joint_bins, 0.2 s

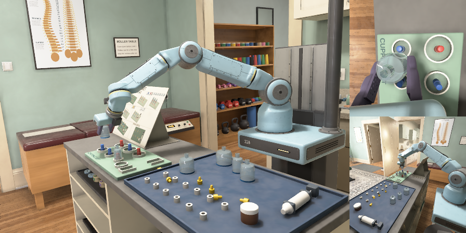R joints 32 60 19 63 -77 61 -106, 685 -374 113, 10 -56 -82, -98 -18 0, 40. Torso joints 519. Base. Camera 1108 763 373, -55 -81 -18, -82 57 -6

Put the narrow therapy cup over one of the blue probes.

130 144 126 112 129 123 123 128 128 128 128 128
